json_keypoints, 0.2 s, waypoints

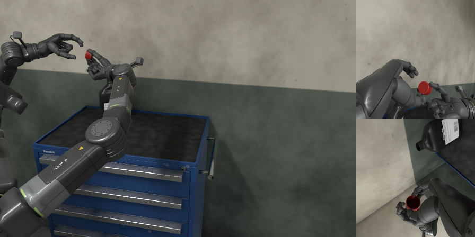R 473 282 1313, -39 72 58, 13 66 -74, 32, tips 16 23 124, 23 71 125, 6 70 125, -10 43 56, -22 42 51. L 428 314 1336, 79 -52 -33, -60 -54 -59, 56, tips 15 -11 125, 23 -82 125, 7 -82 125, -10 -40 66, -21 -39 60. Camera 125 -847 1540, 52 76 -40, 83 -56 2
{"right": {"points": [519.1, 196.4, 1243.3, 469.1, 265.0, 1332.1, 475.9, 299.9, 1293.4], "thumb": [16.1, 23.1, 124.1], "index": [23.3, 71.1, 125.2], "middle": [6.5, 70.1, 124.8], "ring": [-10.3, 42.9, 55.7], "little": [-22.0, 42.0, 51.1]}, "left": {"points": [333.4, 375.8, 1375.7, 405.2, 293.4, 1313.5, 450.8, 334.2, 1358.2], "thumb": [15.2, -11.1, 124.6], "index": [23.4, -82.0, 125.1], "middle": [6.6, -82.0, 125.0], "ring": [-9.7, -40.3, 65.9], "little": [-21.0, -39.2, 59.6]}}

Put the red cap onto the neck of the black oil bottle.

{"right": {"points": [519.2, 196.6, 1242.4, 470.0, 270.2, 1325.6, 474.8, 295.0, 1298.1], "thumb": [17.0, 41.2, 119.2], "index": [22.8, 61.9, 123.0], "middle": [5.9, 62.2, 121.8], "ring": [-10.7, 42.4, 55.9], "little": [-21.4, 41.5, 51.6]}, "left": {"points": [366.8, 357.4, 1362.9, 440.1, 277.5, 1301.8, 480.7, 312.6, 1340.6], "thumb": [15.2, -14.6, 124.6], "index": [23.4, -78.4, 125.1], "middle": [6.6, -77.9, 125.0], "ring": [-9.8, -39.9, 65.0], "little": [-21.0, -38.2, 59.6]}}
